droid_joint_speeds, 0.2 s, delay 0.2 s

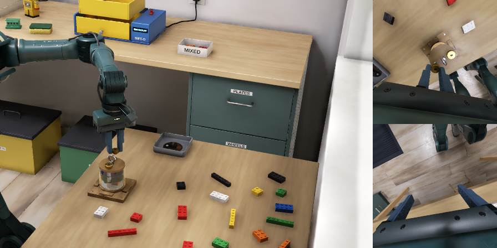R joints 97 64 -83 129 -79 98 -115, 341 -239 165, 0 0 -100, 0 100 0, 110. L joints 95 36 -92 85 -87 92 10, 525 186 127, 0 1 -100, -62 -78 -1, 21. Torso joints 280. Base. Camera 1274 -1007 946, -36 81 -46, 90 43 5

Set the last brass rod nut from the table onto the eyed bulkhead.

[0.00, 0.00, 0.00, 0.00, 0.00, 0.00, 0.00, 0.00, -0.05, 0.00, -0.02, 0.00, -0.03, -0.05, 0.00, 1.00, 0.000, 0.000, 0.000, 0.00]
